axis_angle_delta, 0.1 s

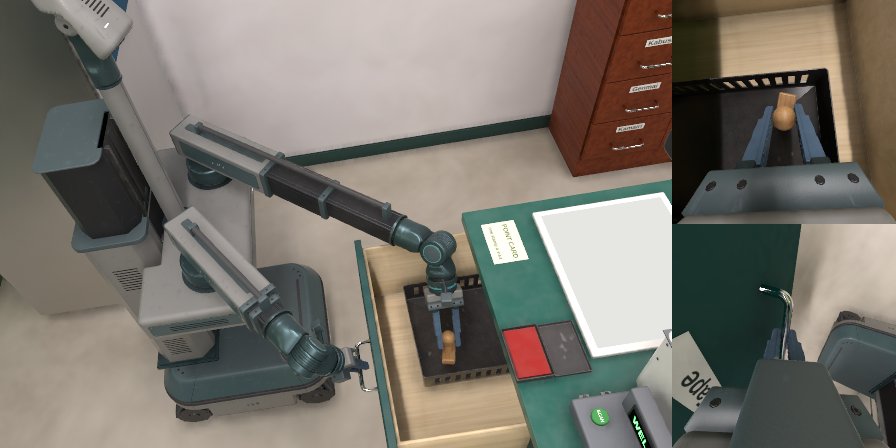R 381 -449 76, 41 25 -88, -90 0 -43, 10. L 594 -425 83, 0 -54 -84, -100 -1 0, 29. Camera 398 -1058 1373, -1 63 -78, 99 -11 -11

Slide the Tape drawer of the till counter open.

right position: 0.0 0.0 0.0; rotation: 0.38 0.19 -0.90 0.5; gripper: 0.0
left position: 0.1 -0.7 -1.3; rotation: 1.00 0.00 -0.08 5.9; gripper: 0.0
